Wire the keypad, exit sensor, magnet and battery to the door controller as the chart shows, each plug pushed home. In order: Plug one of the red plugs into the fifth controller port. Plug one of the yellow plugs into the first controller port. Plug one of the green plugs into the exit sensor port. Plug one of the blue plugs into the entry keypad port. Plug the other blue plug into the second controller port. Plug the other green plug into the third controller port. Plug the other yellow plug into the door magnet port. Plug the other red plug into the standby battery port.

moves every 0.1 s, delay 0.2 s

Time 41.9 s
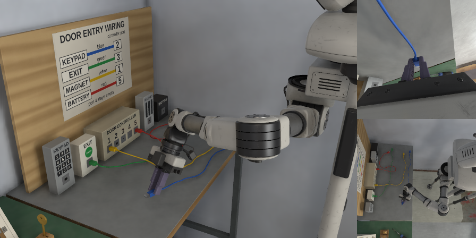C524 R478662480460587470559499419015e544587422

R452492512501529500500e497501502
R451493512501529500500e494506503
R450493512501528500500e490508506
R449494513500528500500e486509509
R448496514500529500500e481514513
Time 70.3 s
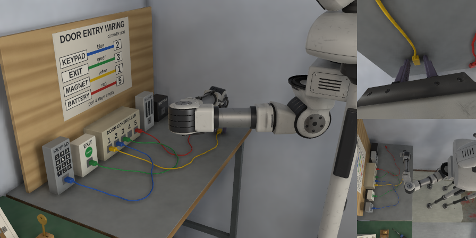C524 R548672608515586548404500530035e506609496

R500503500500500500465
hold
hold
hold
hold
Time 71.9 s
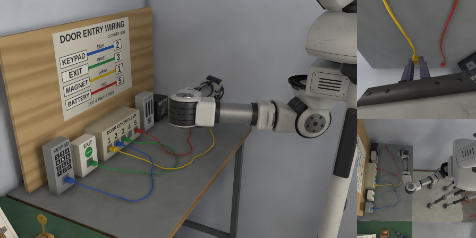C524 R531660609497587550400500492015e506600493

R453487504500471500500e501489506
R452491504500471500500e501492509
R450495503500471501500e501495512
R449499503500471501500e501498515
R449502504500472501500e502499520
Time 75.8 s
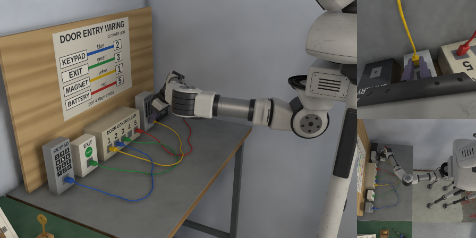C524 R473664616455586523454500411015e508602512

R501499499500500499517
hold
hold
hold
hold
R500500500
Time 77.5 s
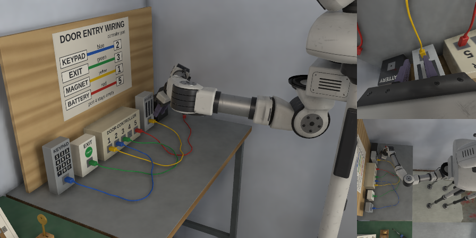C524 R484655620462587533435500424035e508598510

R531499526500530499500
R527502529500530499500
R523506530500529499500
R522514530500527500500
R521520530500524500500e507517526
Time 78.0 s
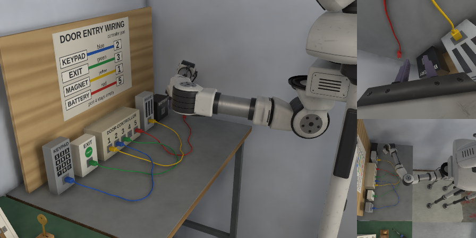C524 R502654635487587548403500474035e509602516

R517521524500517500500
R510517516500510500500
R505510507
R502503503500502500500
hold
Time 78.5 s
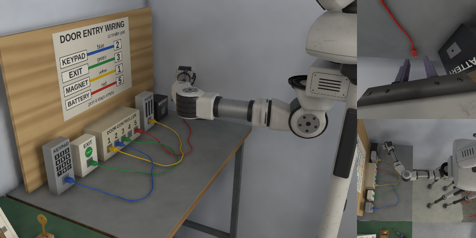C524 R509662646500587550400500500035e512609525

R500500500
hold
hold
R501508503
R502515506
R502519507500501500500
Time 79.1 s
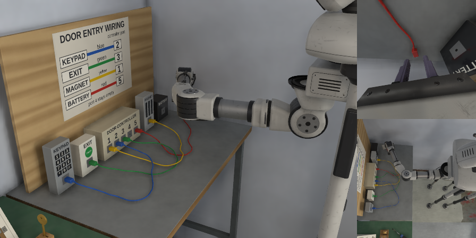C524 R510665647501587550400500501035e512610526

R501517506
R501514503
R500510502
R500506501
hold
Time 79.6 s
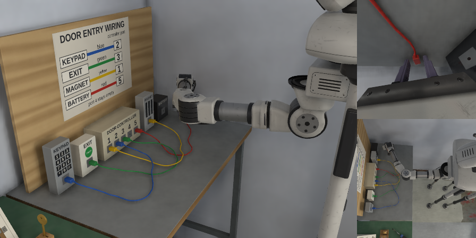C524 R510672649501587550400500502035e514615529

hold
R500501500500500500465
hold
hold
hold
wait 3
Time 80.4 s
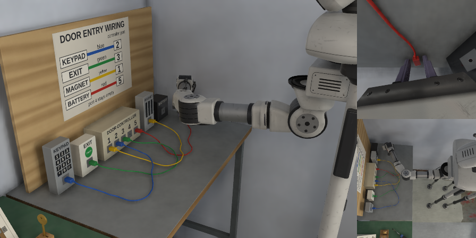C524 R511672649501587550400500502018e514615529

hold
hold
hold
R499490499500499500500e499492500
R498480498500496500500e498485499
R496477497500488501500e497480495
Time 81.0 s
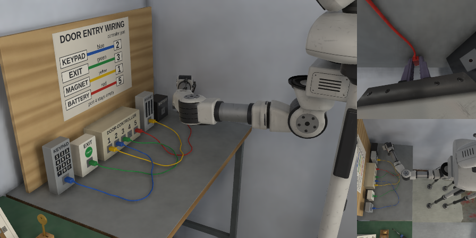C524 R510670649501587550400500501015e514614529

R494482494500480501500e498482496
R492486492500476500500e497483496
R491485492501474500500e499482498
R491489491500473500500e501484501
R490487491500472500500
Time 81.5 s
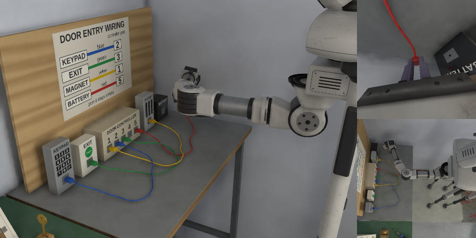C524 R506661645481586547407500463015e513605527

R489489491500472500500
R488491491500472501500
R487493491500473501500e506490512
R487496492500475500500e506492511
R487504493500479500500e505500510
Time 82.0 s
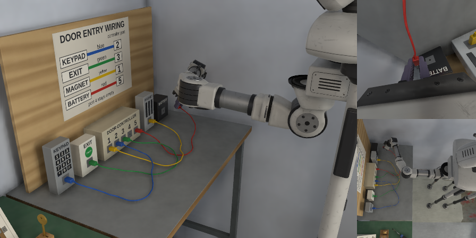C524 R501656640463586534433500426015e514599530

R487514495500484500500e504505509
R490519497500490500500
R493518498
R496512499500499500500
hold
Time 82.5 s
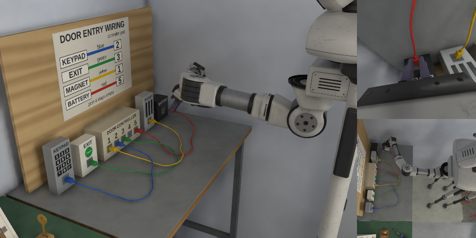C524 R495663638456587523453500412015e516601534

hold
hold
hold
R500500504
R500500507500499500500
R500500507
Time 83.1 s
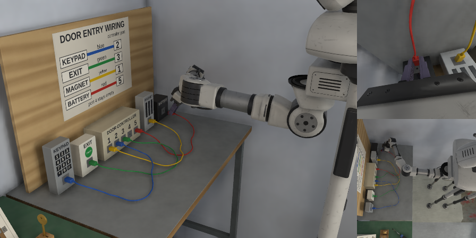C524 R495664638456587523454500411015e516602535

R498500505
R495500504
R494500504
R494500503
R494500503
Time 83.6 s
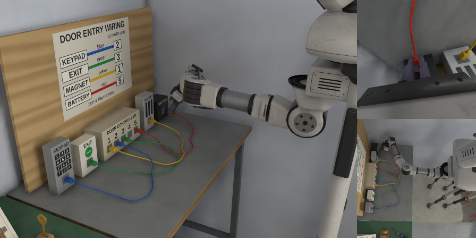C524 R493664641456587523454500411015e518603538

R494500503
R493500504
R493500504
R493500505
R492500505
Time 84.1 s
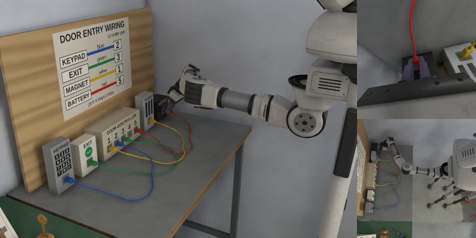C524 R490664643456587522455500411015e519604539

R491500506
R492500505
R494500504
hold
hold
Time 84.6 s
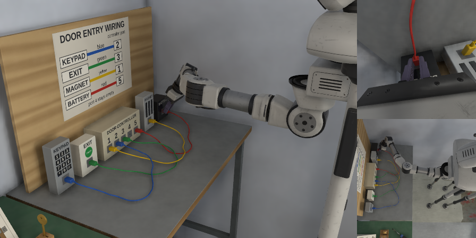C524 R488664643457588521455499411015e520604541

R498500502e499496498
R501500500
R502500500
R502500500
hold
hold
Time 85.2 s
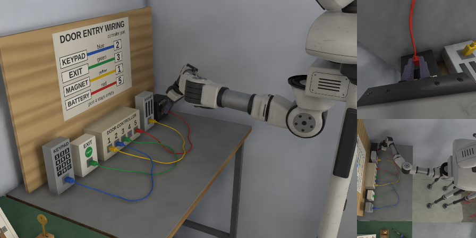C524 R488664643455586523455500411015e519603540

R502500500500500500517
hold
hold
hold
hold
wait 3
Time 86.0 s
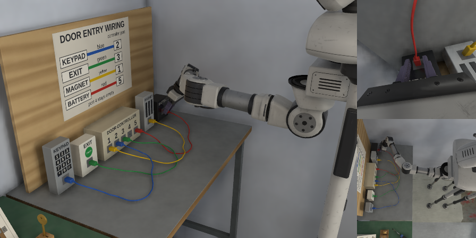C524 R489664643455587523454500411032e519603540

R503488498
R508475493500500500505
R516465482e491477480
R522463471500500500511e488473472
R527461463e488470467
R530462459499500499516
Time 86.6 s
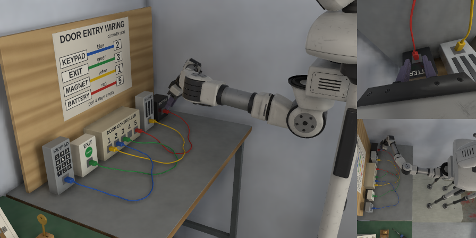C524 R494653638455586523454500411032e516595532

R529464460
R526468464
R519476472e498481478
R513484480
R507492490
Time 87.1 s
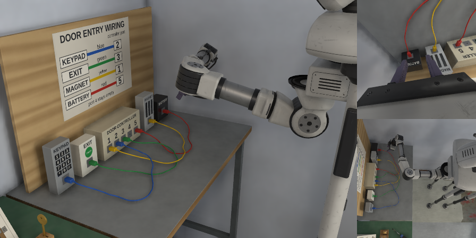C524 R508635619456587523454500411048e512583516

R503497497500500500503
hold
hold
hold
hold
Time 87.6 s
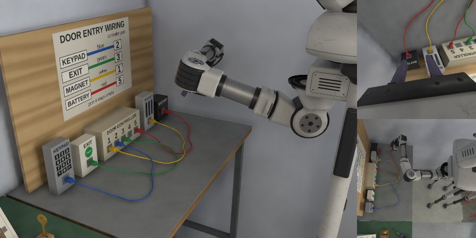C524 R511631615456587523454500411051e512581514

hold
hold
hold
hold
hold
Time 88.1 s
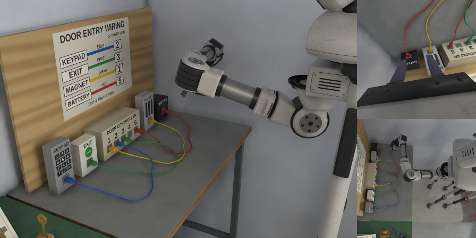C524 R511631615456587523454500411051e512581514

hold
hold
hold
hold
hold
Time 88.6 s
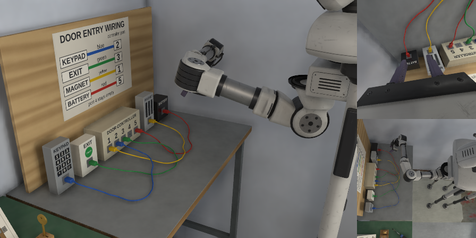C524 R511631615456587523454500411051e512581514

done
